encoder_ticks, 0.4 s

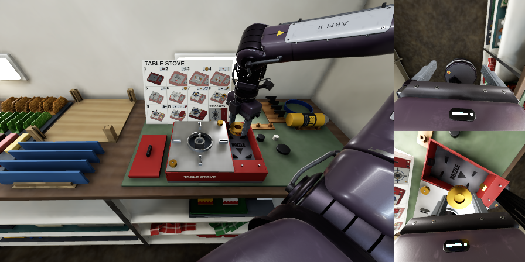R joints -2 128 -2 115 -69 33 37, 382 -421 158, -1 0 -100, -99 10 1, 57. L joints 8 130 -13 117 -68 34 -19, 354 448 162, 0 0 -100, 71 -71 0, 110. Torso joints 623. Base. Head -36 43. Camera 121 -49 539, 59 -43 -68, -59 -81 0
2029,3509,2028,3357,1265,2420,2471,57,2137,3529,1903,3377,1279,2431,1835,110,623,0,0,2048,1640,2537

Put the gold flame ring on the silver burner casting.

1845,3589,2256,3323,1300,2468,2627,47,2138,3529,1903,3377,1278,2432,1835,110,623,0,0,2048,1640,2538
